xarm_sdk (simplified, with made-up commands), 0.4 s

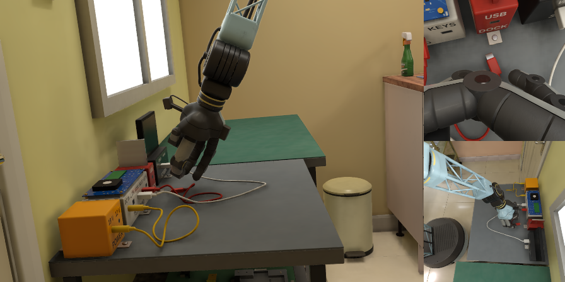R 849 -237 857, 38 -33 -87, -58 -81 6, 18, tips 0 -13 166, 30 -54 61, 0 29 178, -30 30 178. Camera 1006 782 1126, -22 -96 -20, -97 24 -10
arm.set_servo_cartesian([848.8, -237.4, 856.8, 176.2, -29.9, -33.8])
arm.set_gripper_position(101)
arm.move_thumb(0.0, -12.8, 166.0)
arm.move_index(30.3, -54.1, 60.5)
arm.move_middle(0.0, 28.6, 178.0)
arm.move_ring(-30.3, 29.9, 178.3)

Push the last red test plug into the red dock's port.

arm.set_servo_cartesian([831.5, -230.9, 858.2, 172.9, -27.6, -36.4])
arm.set_gripper_position(99)
arm.move_thumb(0.0, -12.7, 166.1)
arm.move_index(30.3, -53.0, 60.4)
arm.move_middle(0.0, 28.7, 178.0)
arm.move_ring(-30.3, 29.7, 178.3)
